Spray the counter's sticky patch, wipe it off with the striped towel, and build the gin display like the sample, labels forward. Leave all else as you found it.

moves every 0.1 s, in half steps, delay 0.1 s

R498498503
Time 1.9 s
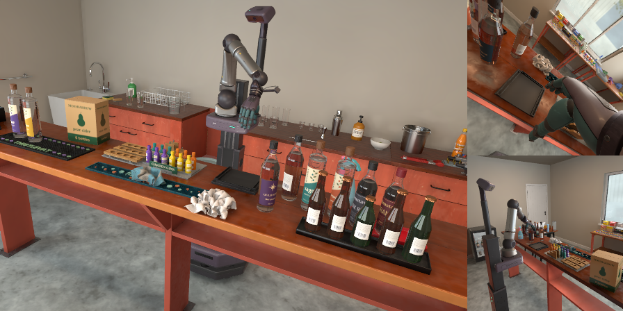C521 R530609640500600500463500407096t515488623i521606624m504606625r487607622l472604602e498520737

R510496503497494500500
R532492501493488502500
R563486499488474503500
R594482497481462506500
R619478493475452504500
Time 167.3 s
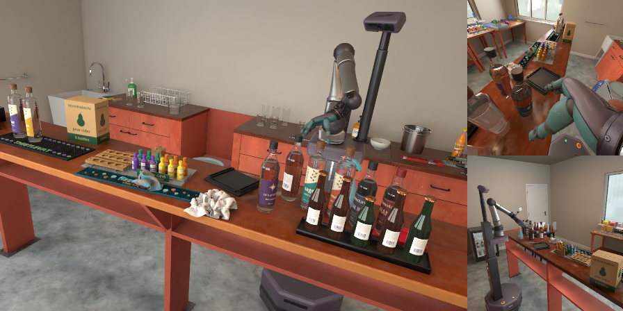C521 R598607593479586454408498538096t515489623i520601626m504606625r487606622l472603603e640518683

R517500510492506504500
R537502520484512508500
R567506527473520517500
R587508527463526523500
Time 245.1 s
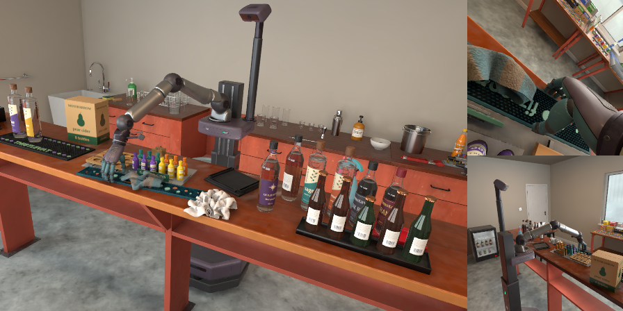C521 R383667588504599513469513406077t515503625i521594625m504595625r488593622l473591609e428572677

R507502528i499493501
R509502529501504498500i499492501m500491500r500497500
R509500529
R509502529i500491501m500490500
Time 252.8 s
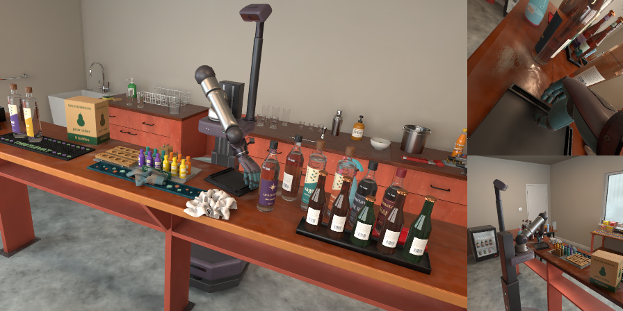C521 R534666589500600500575500434031t515521624i521568625m504568625r488568622l473572609e469558659

Rt500505500i500495500m500495500r500495500l500495500
Rt500505500i500495500m500495500r500495500l500495500
Rt500506500i500495500m500495500r500495500l500495500
R498500503t500506500i500501500m500501500r500495500l500495500
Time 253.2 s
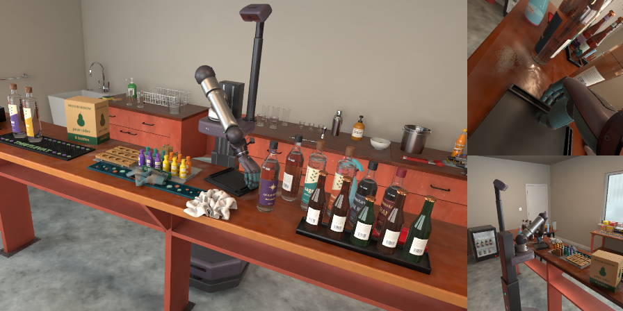C521 R534666589500600500575500434023t515525625i521563626m504563626r488563622l473566609e469558659

Rt500506500i500501500m500501500r500500499l500494500
Rt500506500r500501499l500494500
Rt500507500l500494500
Rt500508500l500494500
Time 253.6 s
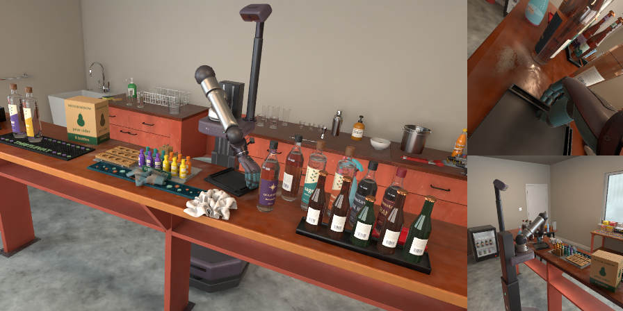C521 R534666589500600500575500434021t515529625i521565626m504565626r488564622l473559609e469558659

Rt500509499l500494500
Rt500511499
Rt500511498
Rt500511498
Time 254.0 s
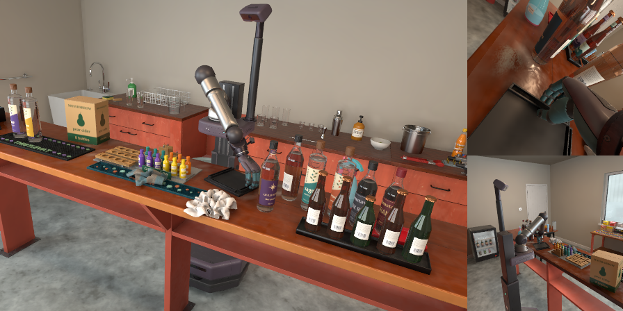C521 R534665589499600500575501434017t515533626i521565626m504565626r488564622l473553609e469558659

Rt501514495i500492498m500496498l500507500
Rt502524490i499487496m500493497r500497499
Rt503532485i499483494m500490496r500496499
R502502504
R507500510498494499500
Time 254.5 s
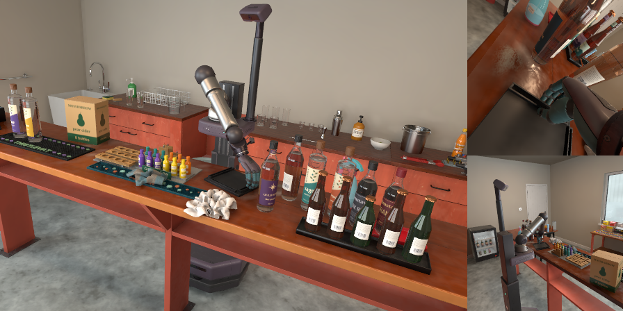C521 R534666589499600500575501434013t515535625i521563625m504564625r487564621l473560610e469558659

R516500519498488499500t503531487m501492497r501496499
R524500528498480499500
R531500535501478498500
R534500538501476498500
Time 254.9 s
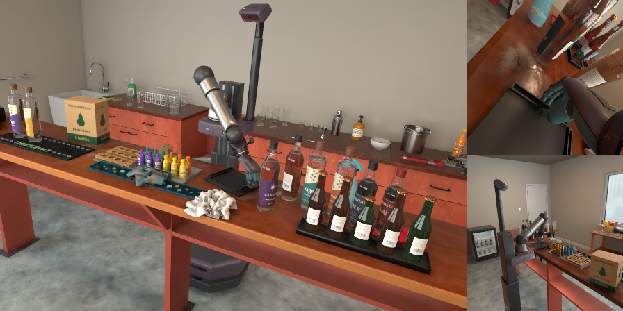C521 R535666590499600499579500439013t514535625i520564625m504564625r488563621l473560610e467559659

R536500539501476498500
R536500539501476498500
R536500539501476498500
R534500538501476498500
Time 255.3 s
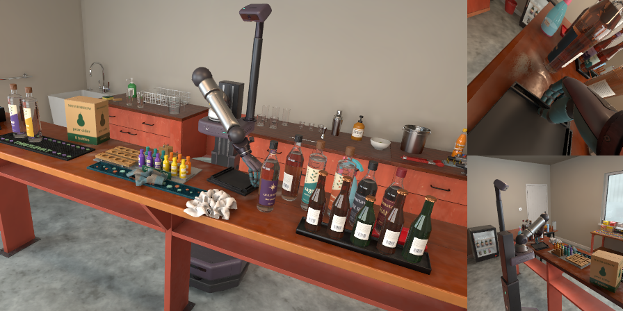C521 R539666595500600499586500449013t514535625i520564625m504563625r488562621l473560610e466561658

R533500536501476498500
R524500528
hold
hold
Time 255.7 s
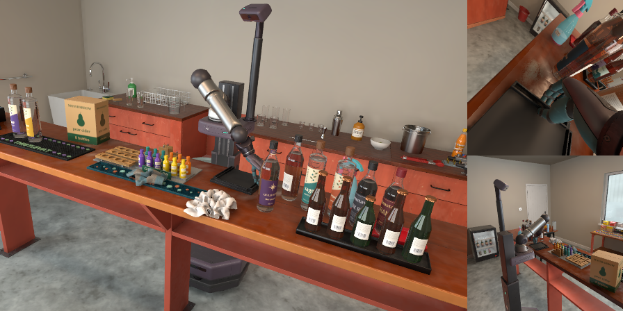C521 R543666599500600500591500459013t515535625i520564625m504563625r488562621l473560610e465562657

Rt504531486i500483494r500498499
hold
hold
R499498502500500500500
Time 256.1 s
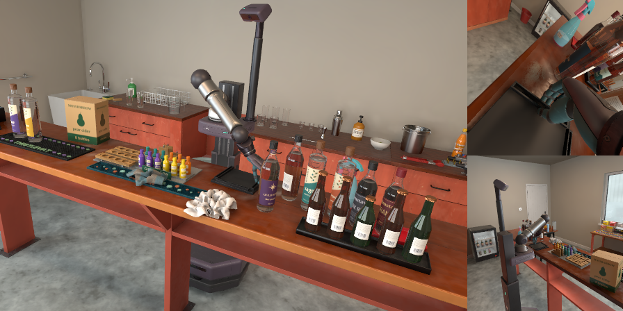C521 R544666600500600500592500460013t515535625i520564625m504563625r488562621l473560610e465563657

hold
hold
hold
Rt502519493i500490497m500496498r500499500
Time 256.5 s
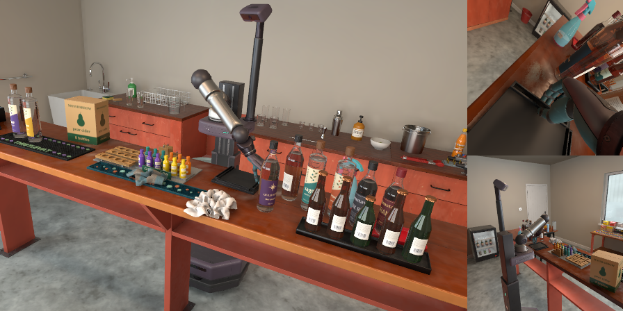C521 R544666599500600500592500460013t515535625i520564626m504564625r488562621l473560610e465563657

R501498506t500503499i500498500m500499500r500499500
R502498507498498499500t500498500i500502500m500502500r500502500l500502500
Rt500496500i500503500m500504500r500504500l500504500
Rt500489500i500507500m500508500r500509500l500508500
R502500504t500480499i500516500m500515500r500512501l500514500
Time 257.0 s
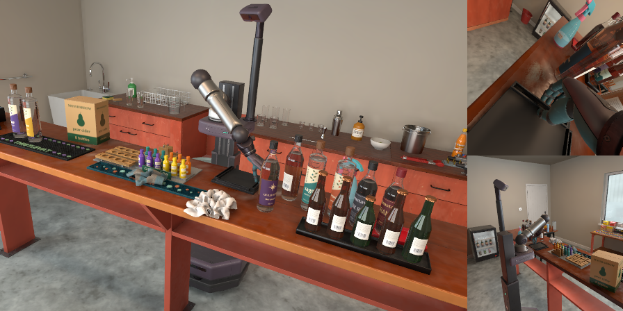C521 R544665600500600500592500461022t515531625i520568626m504568625r488567621l473564610e464563657

Rt500483499i501510500m500509500r500510500
Rt500491499i501505499r500506500l500511500
Rt500499500
Ri500499500
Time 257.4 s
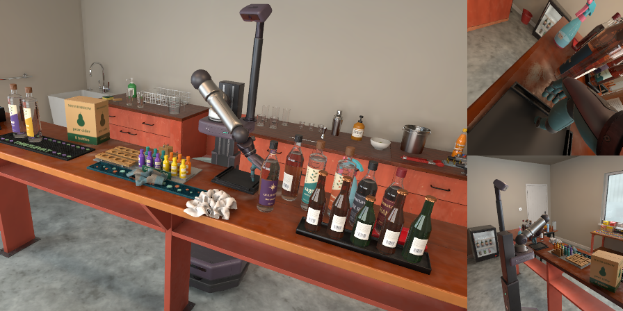C521 R544666600500600500592500461046t515516624i521577625m504577625r488576621l473578610e465563657

R498492503r500501500
R498480503
R498466503t500501500
R499458502
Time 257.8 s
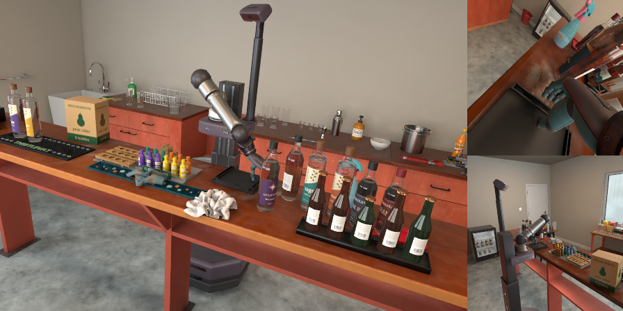C521 R544664600500600500592500461045t515516625i521577626m504577625r488577621l473579610e464562658

R500460503
R500472503
hold
hold
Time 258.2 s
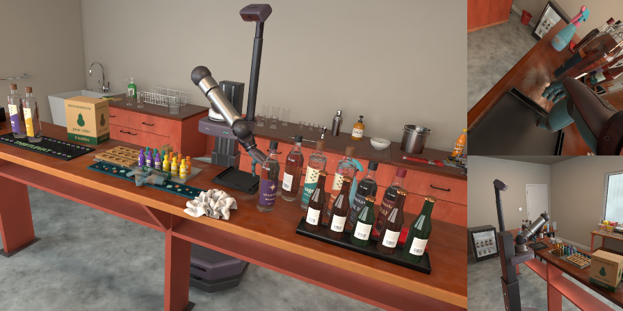C521 R545659600500600500592500461045t515517625i521577626m504577625r488577621l473579610e464559660

R498498503
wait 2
Rt500498500i500503500m500501500
Rt500490501i501511501m500507501r500489496l500497499
Rt500480501i502521501m501517502r501473483l503478493
Rt500475498i502523499m502525500r502463458l506461475
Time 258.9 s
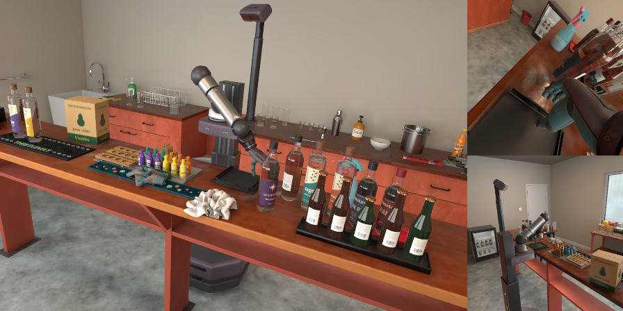C521 R544658600500600500592500461056t515512625i521584626m504581626r488571619l473577609e464559660

Rt500480497i502515498m502522499r502475453l505465458
Ri501508497r501490464l502482460
Rr501499487l501497477
Rr500500498
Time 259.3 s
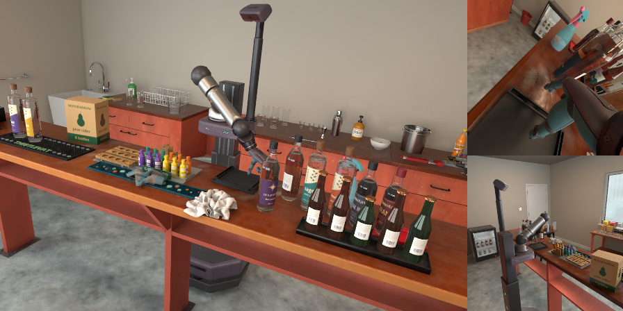C521 R544658600500600500592500461096t515488623i523602626m506605626r490540570l478538566e464559660

Rr500500498l501500498
Rr500500498l500500498
Rr500500498l500500498
R498496503t500507502i501500500m500497500r500501498l500501497
R480488503502508501500t500517502i500491500m500488500
R458476504500516503500t500516501
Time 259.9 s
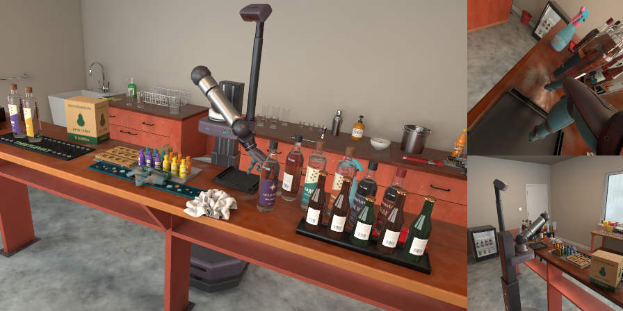C521 R544658600500600500592500461096t515490624i524600626m506604625r490540567l479539560e464558660

R419462505502532504500t500511500i500493499m500488500
R384452506502546507500t500508499i500493499m500488500
R355448508507558508500t500512500i500490500m500488500
R340448509508564509500t500513500i500489500m500488500
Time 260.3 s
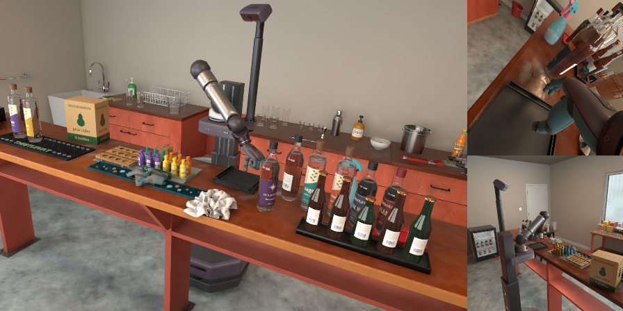C521 R531653600498600501583503444067t515507624i523589626m506588625r490541566l479539559e461547670

R334452507508566509500t500512500i500489500m500488500
R329454506508566509500t500509500i500489500m500488500
R329454506510566507500t500509500i500488500m500488500
R328452508511568505500t500509500i500487500m500488500
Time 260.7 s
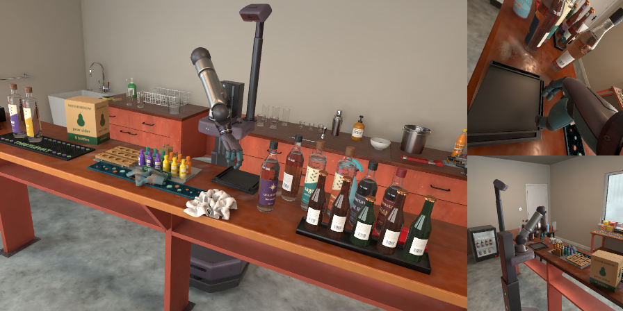C521 R504645601495600508557509418038t515521625i523575626m506573626r490541566l479539559e462535684

R328454508511568505500t500509500i500494500m500494500
R328456508511568505500t500504500i500494500m500495500
R326462506510568503500i500498500m500499500
R324466507510568503500t500505499i500495499m500495499r500500499
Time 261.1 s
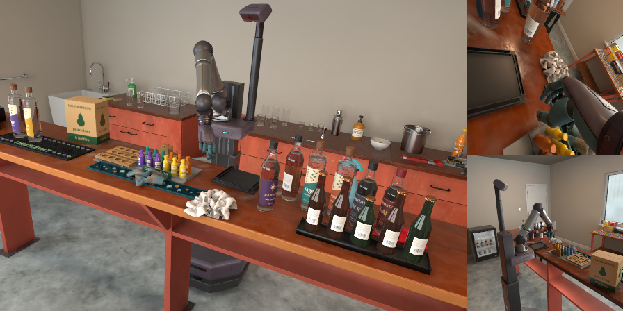C521 R476638602497599516521516404020t515529625i523565626m506564626r490541566l479539559e464530692

R322476509512568501500t500502500i500498500m500499500r500499500
R321484507512570501500i500499500
R321492507513570499500r500500501
R321500507511570498500
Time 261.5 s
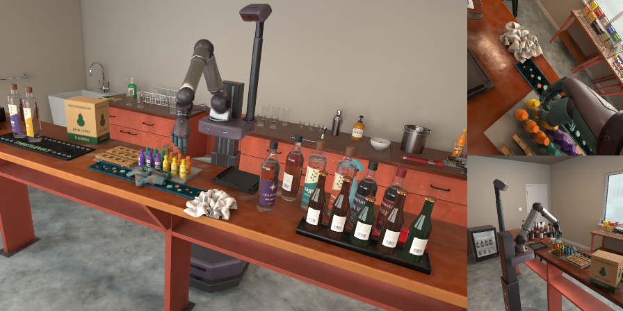C521 R447634603505597522483522404016t515531625i523562626m506562625r490540566l479539559e463530691

R320506509511570495500
R321510510511570495500
R324510510509568494500
R331510510509564494500
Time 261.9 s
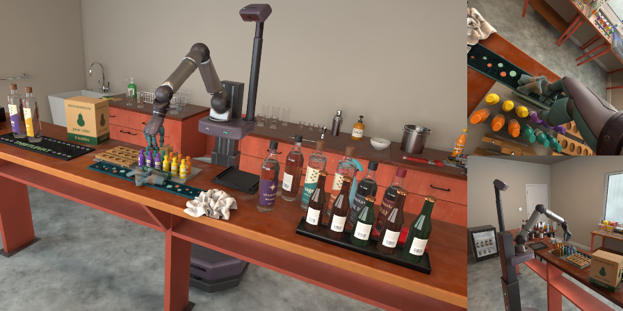C521 R418635604517596524448529420017t515531625i523562626m506562626r490540566l479539559e456537685

R358508510506554495500
R390508508505542496500
R434504506503526500500
R466502505502514501500
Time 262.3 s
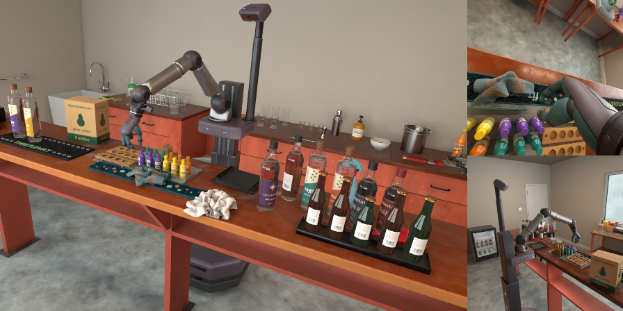C521 R395637605527594521428534440017t515531625i523562626m506562626r490540566l479539559e449546679

hold
hold
hold
hold
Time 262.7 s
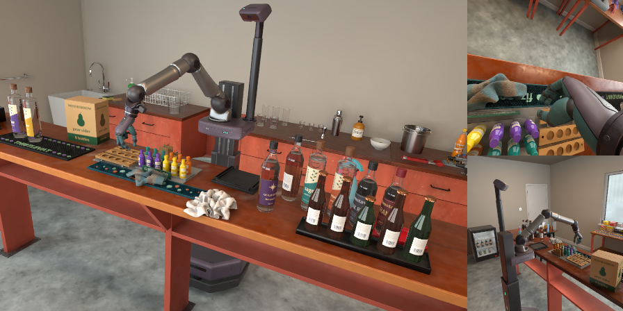C521 R393637605527594521425534443017t515531625i523562626m506562626r490540566l479539559e448546678

hold
R502498501
R504498501
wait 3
R514500495500502500500
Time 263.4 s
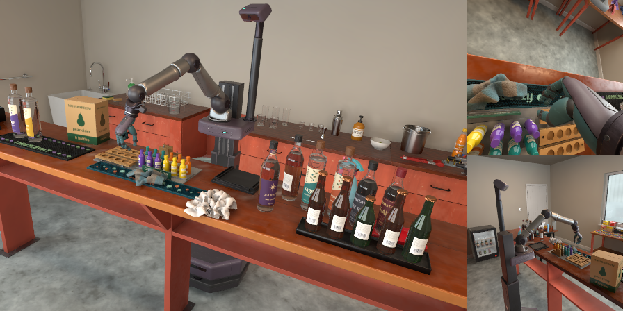C521 R393637605527594521425534443017t515531625i523562626m506562626r490540566l479539559e449546678

R531502485500504500500
R557504473500506500500
R577506462500508500500
R589508456500508500500e539498477
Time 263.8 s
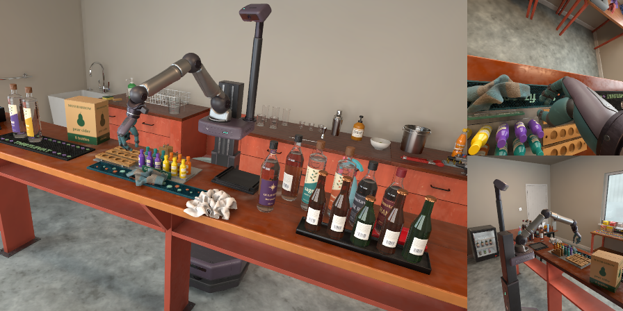C521 R398637602528594520424534445017t515531625i523562626m506562626r490540566l479539559e453546676

R588508455500510500500
R574508463500508500500
R557506473498506499500
R535504486
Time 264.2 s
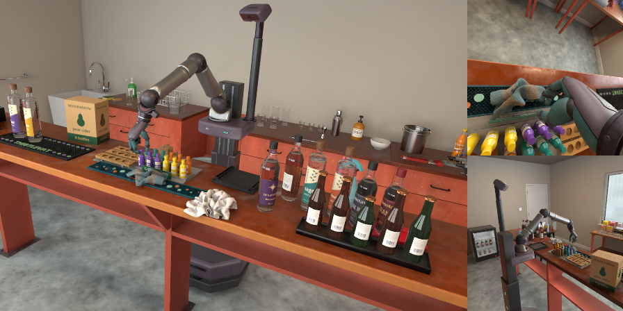C521 R412639595528594519421534449017t515531625i523562626m506562626r490540566l479539559e459546673

R516500495500502500500
hold
hold
hold
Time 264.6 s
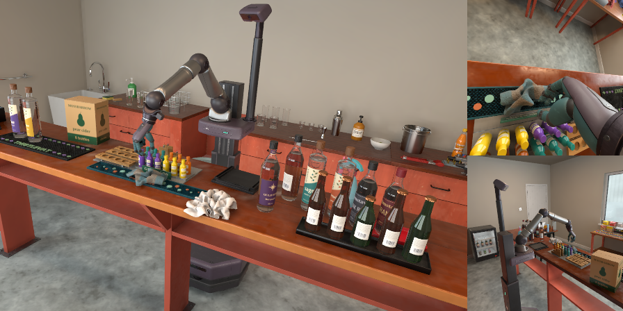C521 R415639593529594518420534450017t515531625i523562626m506562626r490540566l479539559e460546672

R504502508498490503500
R511504513493480510500
R519508521487464515500
R527512527480452520500
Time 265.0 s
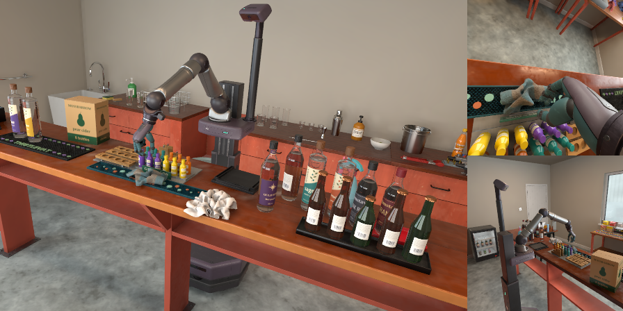C521 R416640594525595518423531444017t515531625i523562626m506562626r490540566l479539559e461543674

R531516533475442524500
R532518534472438524500
R530516534472440521500
R525516531474448515500
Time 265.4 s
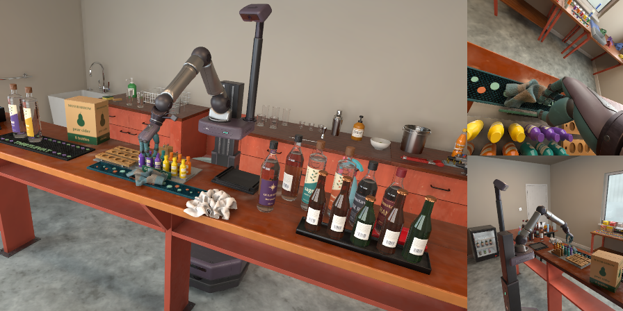C521 R420643599508599510442513419017t515531625i523562626m506562626r490540566l479539559e461536684

R518520523480462510500
R511526515486476505500
R507522508493488502500
hold
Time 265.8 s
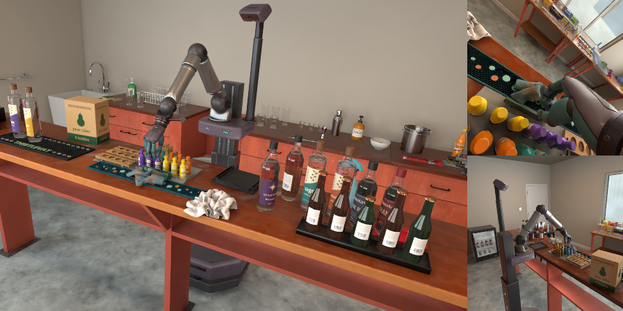C521 R423646602500600501460501408017t515531625i523562626m506562626r490540566l479539559e454535689

hold
hold
hold
R498514503
R498532503
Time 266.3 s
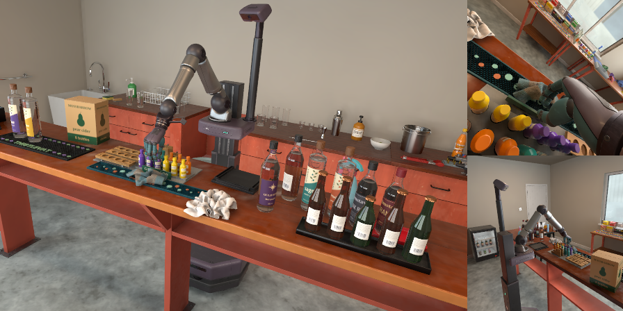C521 R423648602500600500461500408017t515531625i523562626m506562626r490540566l479539559e454536689

R498556503
R500570503
R500568503
R500556503
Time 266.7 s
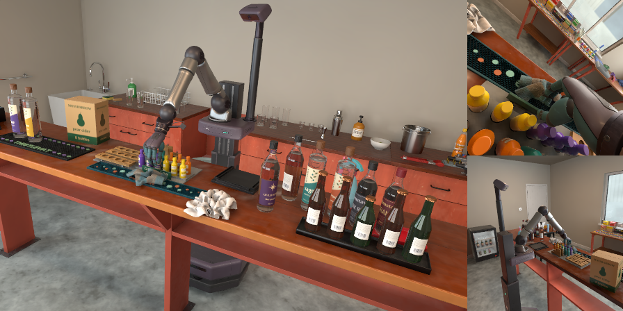C521 R423657602500600500461500408017t515531625i523562626m506562626r490540566l479539559e452540683

R500534503
hold
hold
R500500503
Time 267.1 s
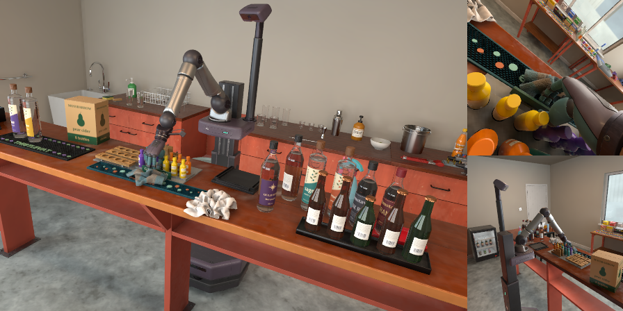C521 R423662602500600500461500408017t515531625i523562626m506562626r490540566l479539559e451543681

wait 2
Rt500506500i500494500m500495500
hold
Rt500506500i500494500m500494500
Rt500506500i500493500m500494500
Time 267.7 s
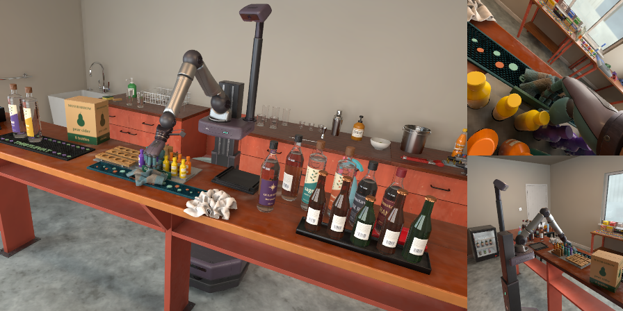C521 R423663602500600500461500408007t515536625i523558626m506558626r490540566l479539559e451543681

Rt500505500i500494500m500494500
Rt500501499m500497499
Rt500509498i499494498m500495498r500500499
Rt501515496i498492497m500493497r500500497l500500498
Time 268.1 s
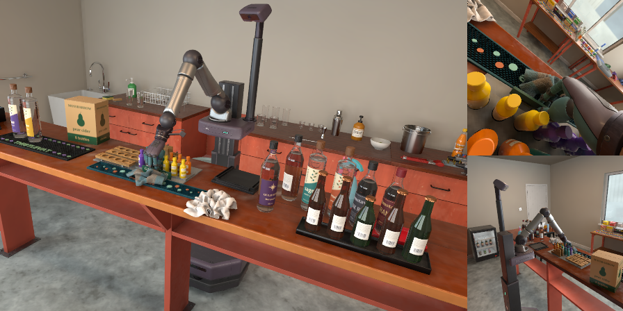C521 R423662602500600500461500408003t515536625i524554627m506554626r490540566l479539559e451543681

Rt501519494i498491496m500492496
Rr500500497l501500497
R500486503r500500497
R500462503r500500497l501501498
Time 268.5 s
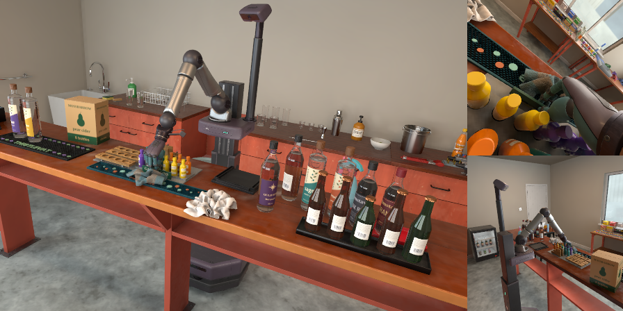C521 R423663602500600500461500408001t515538625i524554626m507554626r490540563l479539557e451542681

R500428500r500500497l501500498
R502396501r500500497l500500498
R519386487503500500500
R553396462510502497500r500501497l500500498
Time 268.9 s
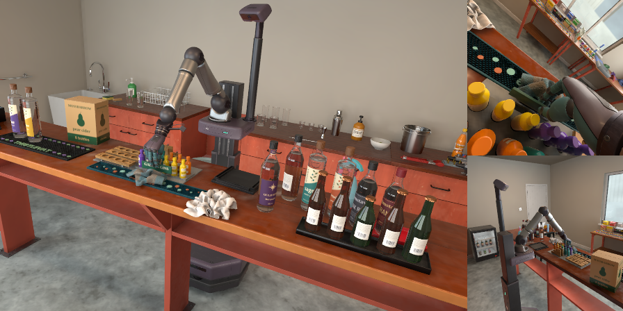C521 R423651602500600500461500408001t515538625i525553626m507554626r490540560l479540554e454536688

R591422438517502497500
R626448424522504497500
R647466425525506496500r499501499l500501499e591510440
R660476434526508495500
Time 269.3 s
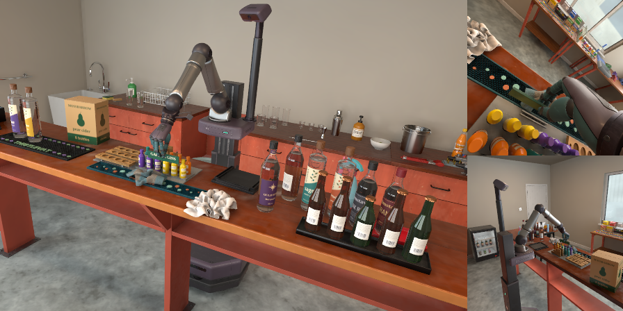C521 R437639592502600509460509409001t515538625i525553626m507554626r490541558l479540553e468534682

R666488446526508495500
R668498457526508495500r500501499l500501499
R670512468526506495500
R670524478528506493500
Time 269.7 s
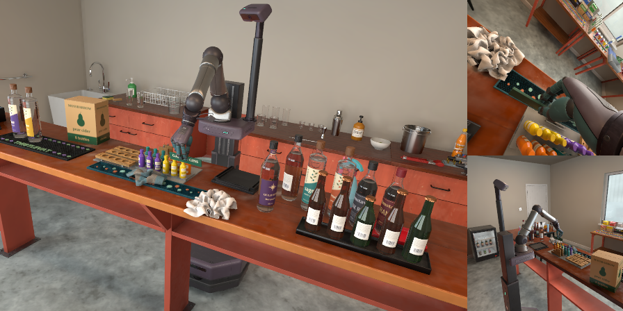C521 R465637583506597524456524413001t515538625i525553626m507554626r490542557l478541552e481538673

R668538492528506493500
R665550505526506492500
R653556518523506492500
R637554526519506491500
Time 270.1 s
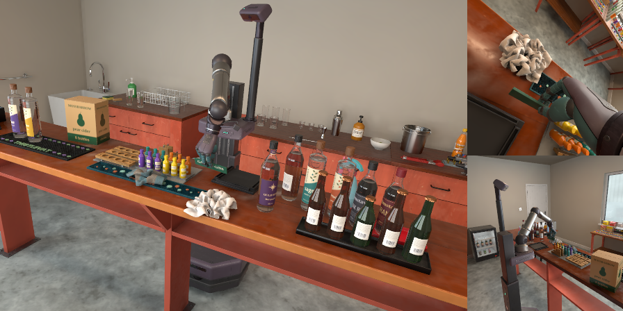C521 R493643582511592538455539420001t515538625i525553626m507554626r490542556l478542551e492546665

R603550529515504493500
R565546523
R531538515
R511524508
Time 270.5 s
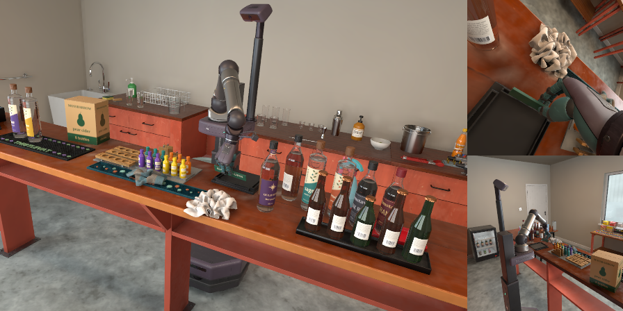C521 R509652586514588545454546424001t515538625i525553626m507554626r490542556l478542551e498550662

R502510504501502498500
hold
hold
R498498503500500500500
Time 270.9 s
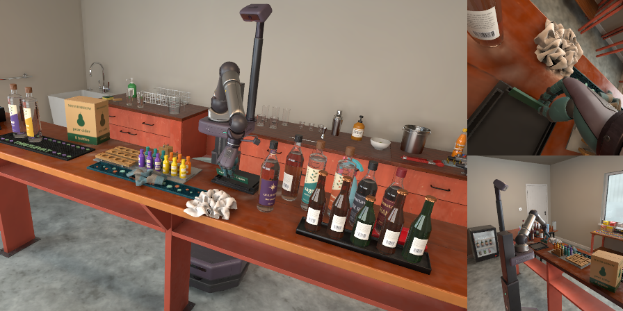C521 R510654586515588546454547425001t515538625i525553626m507554626r490542556l478542551e498551661

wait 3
R495496504
hold
hold
R498498503
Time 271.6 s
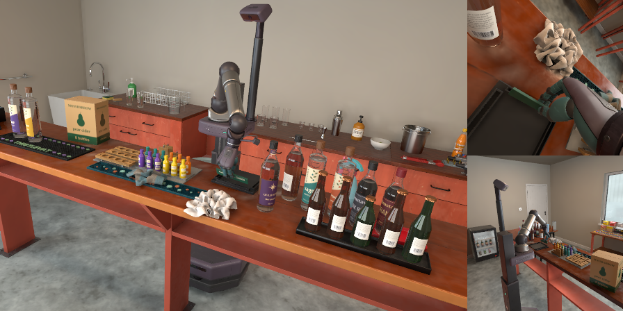C521 R510654586515588546454547425001t515538625i525553626m507554626r490542556l478542551e498551661

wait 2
R500504500500502503500
R501510498502504504500
R502514497
R503514500
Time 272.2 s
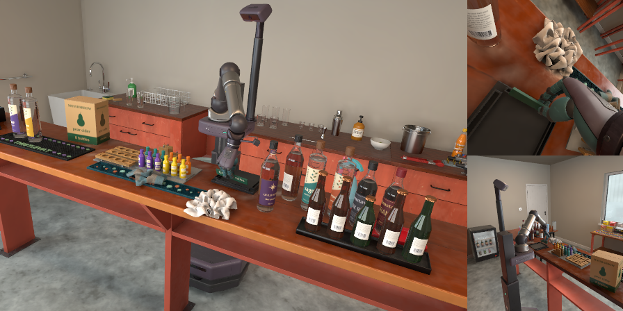C521 R510656586514588546452547426001t515538625i525553626m507554626r490542556l478542551e499553660

R500510500
R498508503
R498506503
hold
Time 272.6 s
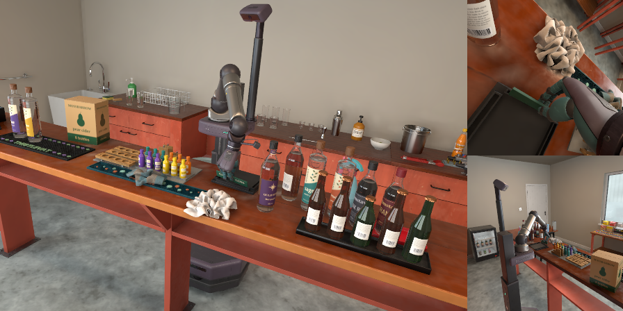C521 R510657586514588546452547426001t515538625i525553626m507554626r490542556l478542551e499554660

R497502500
R497500498
R497500498497500500500
R497500500493500502500
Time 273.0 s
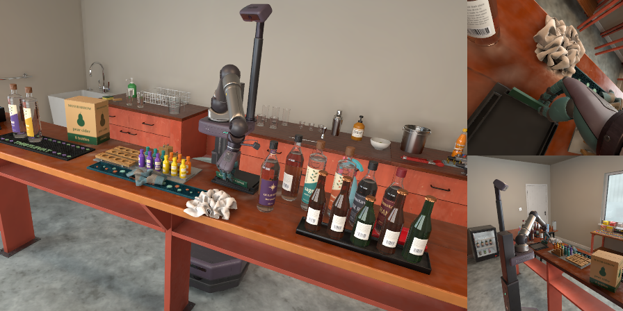C521 R510658585514588546452547426001t515538625i525553626m507554626r490542556l478542551e499554659

R501498506484498508500
R503496512475496514500
R507496518464496518500
R510496520460496520500
